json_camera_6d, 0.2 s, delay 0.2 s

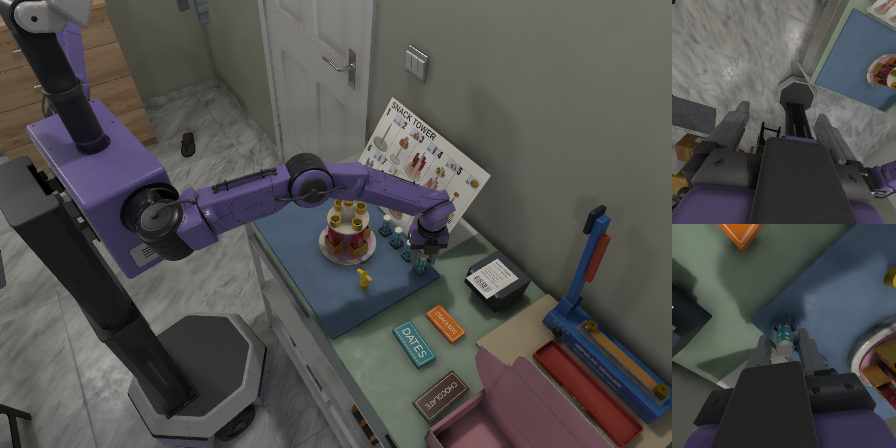R 239 95 1215, 0 65 76, -100 4 -3, 41. L -369 -548 1142, 1 65 76, 67 56 -48, 94. Base. Camera 1056, 0 -65 -76
{"right": {"position": [0.239, 0.095, 1.215], "rotation": [0.045, 0.760, -0.648, -0.999, 0.037, -0.027], "gripper": 0.041}, "left": {"position": [-0.369, -0.548, 1.142], "rotation": [0.742, -0.513, 0.430, 0.670, 0.563, -0.484], "gripper": 0.094}, "base": [0.000, 0.000, 0.000]}

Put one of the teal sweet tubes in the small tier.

{"right": {"position": [0.239, 0.090, 1.210], "rotation": [0.045, 0.760, -0.649, -0.999, 0.037, -0.027], "gripper": 0.001}, "left": {"position": [-0.369, -0.548, 1.142], "rotation": [0.743, -0.513, 0.430, 0.669, 0.564, -0.484], "gripper": 0.094}, "base": [0.000, 0.000, 0.000]}
